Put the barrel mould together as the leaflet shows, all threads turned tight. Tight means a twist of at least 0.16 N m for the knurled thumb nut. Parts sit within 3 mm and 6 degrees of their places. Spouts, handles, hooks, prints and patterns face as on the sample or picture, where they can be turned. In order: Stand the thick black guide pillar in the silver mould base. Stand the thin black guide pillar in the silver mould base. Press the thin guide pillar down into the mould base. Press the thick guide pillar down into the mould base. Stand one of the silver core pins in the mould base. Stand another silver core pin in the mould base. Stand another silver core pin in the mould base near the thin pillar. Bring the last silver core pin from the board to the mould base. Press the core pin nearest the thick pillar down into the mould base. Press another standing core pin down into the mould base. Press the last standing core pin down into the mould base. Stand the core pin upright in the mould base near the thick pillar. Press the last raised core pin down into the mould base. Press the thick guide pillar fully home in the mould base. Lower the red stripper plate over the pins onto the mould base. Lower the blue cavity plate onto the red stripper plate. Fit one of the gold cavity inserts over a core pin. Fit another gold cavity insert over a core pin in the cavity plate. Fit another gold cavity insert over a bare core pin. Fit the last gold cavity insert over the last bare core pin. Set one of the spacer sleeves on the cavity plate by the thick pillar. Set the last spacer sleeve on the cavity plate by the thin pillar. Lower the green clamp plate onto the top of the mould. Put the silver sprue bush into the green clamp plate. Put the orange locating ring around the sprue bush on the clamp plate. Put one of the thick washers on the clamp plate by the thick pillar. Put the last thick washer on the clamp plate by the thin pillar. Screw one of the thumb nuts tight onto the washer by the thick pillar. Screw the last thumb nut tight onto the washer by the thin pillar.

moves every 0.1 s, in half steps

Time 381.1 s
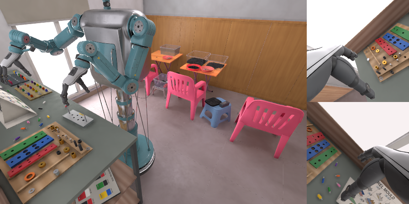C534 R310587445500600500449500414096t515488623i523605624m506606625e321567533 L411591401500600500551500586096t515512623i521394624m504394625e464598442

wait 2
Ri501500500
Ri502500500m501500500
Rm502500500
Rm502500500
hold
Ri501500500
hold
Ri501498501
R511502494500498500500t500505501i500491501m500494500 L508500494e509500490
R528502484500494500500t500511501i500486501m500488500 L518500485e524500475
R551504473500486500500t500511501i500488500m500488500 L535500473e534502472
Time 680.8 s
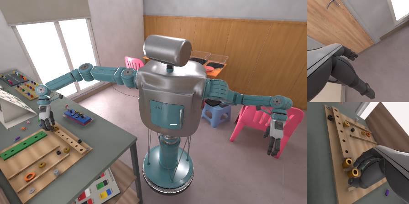C534 R341659424500600499516499401035t515522625i524571625m506572625e393595481 L646656383500600500532500595096t515512623i521394624m504394625e626635462

hold
hold
Rt501506500i500495500m500495500
hold
Rt500506500i500495500
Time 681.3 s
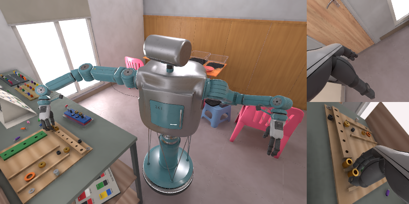C534 R341659424500600499516499401026t515527625i524567625m506568625e393595481 L646656383500600500533500595096t515512623i521394624m504394625e626635462

Rt500505500i500495500m500495500
Rt500505500i500495500m500495500
Rt500505500i500495500
Rt500505500i500494500m500495500
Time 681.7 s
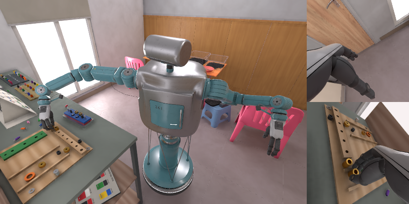C534 R341659424500600499516499401016t515531625i524562626m506563625e393595481 L646656383500600500533500595096t515512623i521394624m504394625e626635462

Rt500500499i500494500m500495500
Rt500504498i500498499m500499499
Rt501513496i499496498m500496498
Rt502522493i499494497m499494497
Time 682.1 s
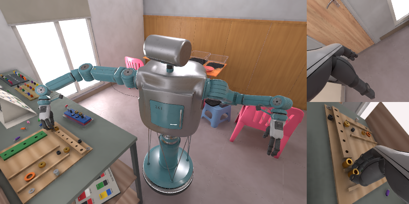C534 R341659424500600499516499401014t515531624i524560625m507562625e393595481 L646656383500600500533500595096t515512623i521394624m504394625e626635462

Rt502522492i498491496m499492496
Rt502520493i498490496m499491496
Ri498489496
hold
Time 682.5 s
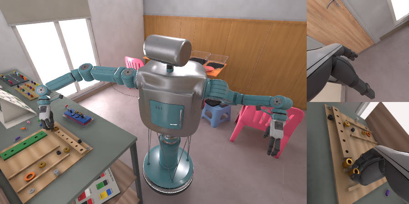C534 R341659424500600499516499401012t515534624i524560625m506562625e393595481 L646656383500600500533500595096t515512623i521394624m504394625e626635462

R500500500
hold
R500496500
R500490500
R500478500
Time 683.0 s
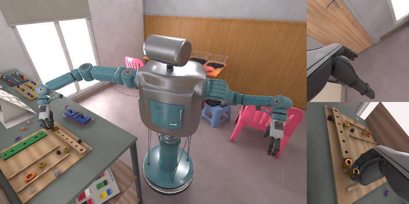C534 R341658424500600499516499401012t515534624i524560625m506562625e393594481 L646656383500600500533500595096t515512623i521394624m504394625e626635462

R501466502500498500500
R512456508500492500500
R529450520500486500500
R549456534500480500500
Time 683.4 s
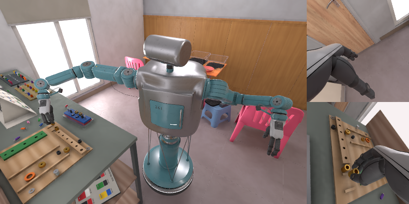C534 R345648427500600499523499403012t515534624i524560625m506562625e395592485 L646656383500600500533500595096t515512623i521394624m504394625e626635462

R568468545499474498500
R578482550499472498500
R582490554499472498500
R578496553499474498500e541488559
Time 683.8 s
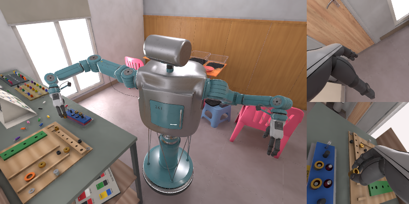C534 R361645438500600498542498409012t515534624i524560625m506562625e402586499 L646656383500600500532500595096t515512623i521394624m504394625e626635462

R569502549499476498500
R555510538499482498500
R536514525500488497500
R520514512502494499500
